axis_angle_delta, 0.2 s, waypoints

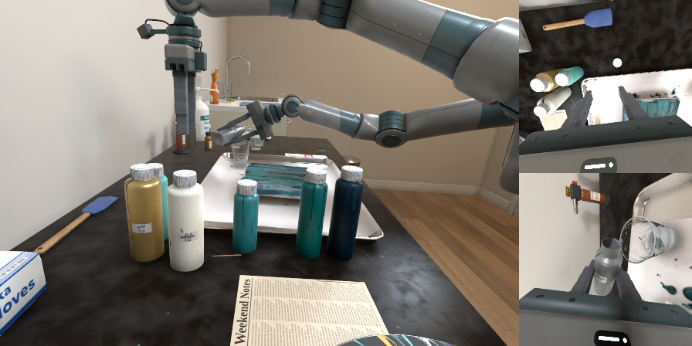R 881 242 123, 64 61 -47, -42 -23 -88, 45. L 640 520 214, 0 0 -100, 74 -67 0, 63. Camera 36 850 325, 70 -65 -30, -67 -74 5

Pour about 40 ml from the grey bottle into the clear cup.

right position: 0.0 -0.1 0.0; gripper: 3.7
left position: 0.0 0.0 0.0
